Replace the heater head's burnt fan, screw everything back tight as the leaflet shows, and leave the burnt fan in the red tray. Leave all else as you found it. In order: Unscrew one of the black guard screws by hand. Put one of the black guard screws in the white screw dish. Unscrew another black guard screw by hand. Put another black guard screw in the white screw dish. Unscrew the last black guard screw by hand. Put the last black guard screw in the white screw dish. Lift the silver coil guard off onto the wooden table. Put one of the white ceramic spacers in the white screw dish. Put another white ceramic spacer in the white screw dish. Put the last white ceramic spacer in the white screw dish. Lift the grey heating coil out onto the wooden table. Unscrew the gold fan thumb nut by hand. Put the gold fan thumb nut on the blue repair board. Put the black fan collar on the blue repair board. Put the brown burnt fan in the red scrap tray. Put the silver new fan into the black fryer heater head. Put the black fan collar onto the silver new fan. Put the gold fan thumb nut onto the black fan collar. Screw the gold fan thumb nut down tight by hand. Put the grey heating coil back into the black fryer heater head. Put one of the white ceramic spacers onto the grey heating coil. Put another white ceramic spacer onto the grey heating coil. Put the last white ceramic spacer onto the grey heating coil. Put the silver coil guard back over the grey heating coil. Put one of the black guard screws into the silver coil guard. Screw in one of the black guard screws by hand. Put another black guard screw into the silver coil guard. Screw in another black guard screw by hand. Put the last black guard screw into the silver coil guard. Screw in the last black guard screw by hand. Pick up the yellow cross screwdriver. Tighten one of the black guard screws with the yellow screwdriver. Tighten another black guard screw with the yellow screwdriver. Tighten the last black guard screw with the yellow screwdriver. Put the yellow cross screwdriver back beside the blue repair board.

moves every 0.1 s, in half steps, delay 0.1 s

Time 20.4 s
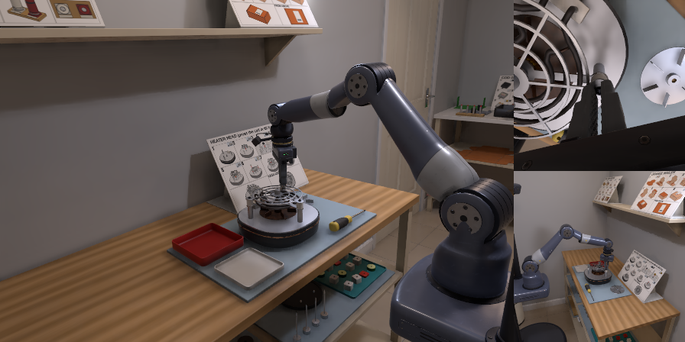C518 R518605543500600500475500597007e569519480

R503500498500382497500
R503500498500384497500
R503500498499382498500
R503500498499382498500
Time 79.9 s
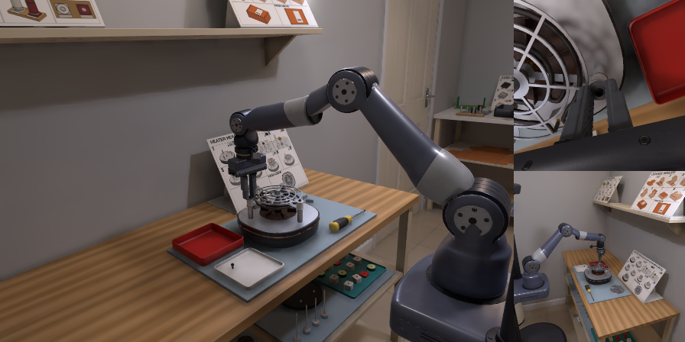C518 R490605516501600500415501448016e555521468

R502498499500616503500
R503498498498616501500
R502500499498616501500
R503498500500616500500
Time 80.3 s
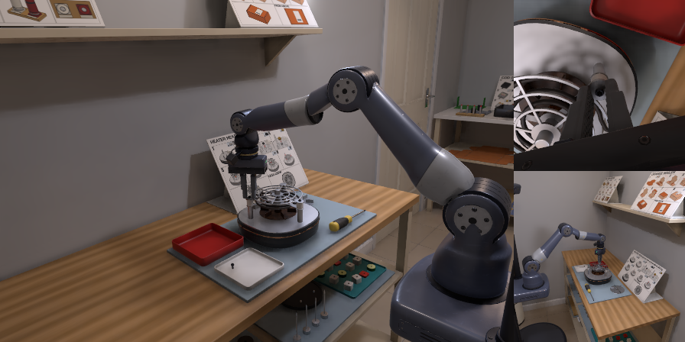C518 R490605516500600500405500531016e556520468

R504498499500616500500
R502498499498616501500
R502498499498618501500
R503498500498616501500
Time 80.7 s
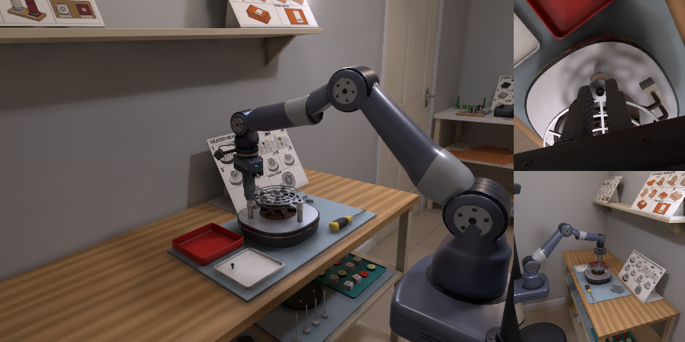C518 R490605516500600500464500593016e556520468

R504498499498616501500
R504498499498616501500
R502498499500616500500
R502498499500616500500
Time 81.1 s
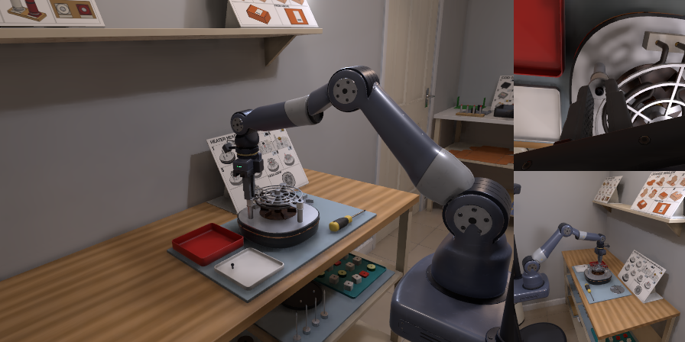C518 R490605516499600500550501587016e556520468

R502498499498608501484
R503498500498568501500
hold
hold
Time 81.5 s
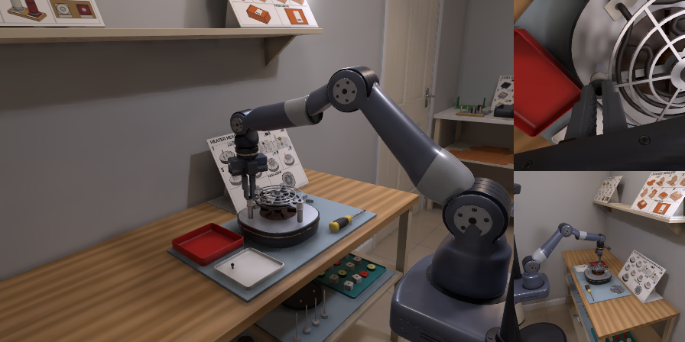C518 R490605516500600500595500531008e556520468

R502498499501492502500
R502498499501450502500
R502498499502406499500
R502498499502388499500
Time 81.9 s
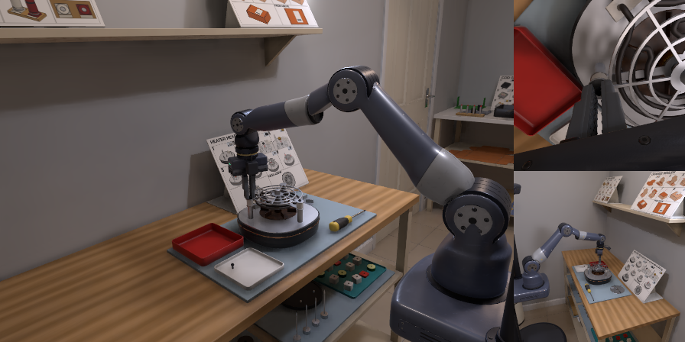C518 R490605516499600500589500545008e556520468

R502496499500386500500
R502496499500382500500
R502496499502384499500
R502496499502382499500
